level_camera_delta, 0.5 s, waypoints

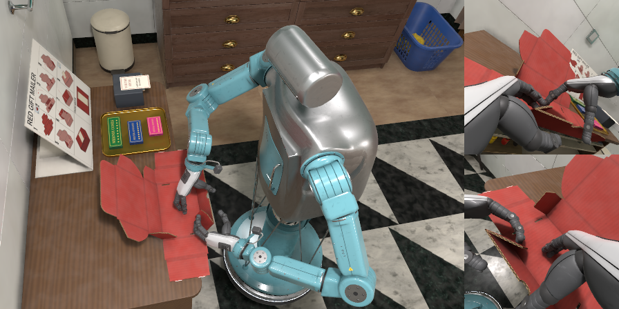R -13 1195 739, 41 91 -2, -79 34 -51, 96, tips 15 -12 123, 21 106 124, 4 105 125. L 28 1188 676, -29 16 94, 95 -3 30, 57, tips 15 -11 124, 21 -83 125, 4 -83 125. Base. Camera 1234, 7 78 62, 100 -8 0

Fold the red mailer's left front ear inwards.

R501510502502500496500t500500500i500500500m498516497 L496497464500491500499t499499500i500500501m499501500 B500500500
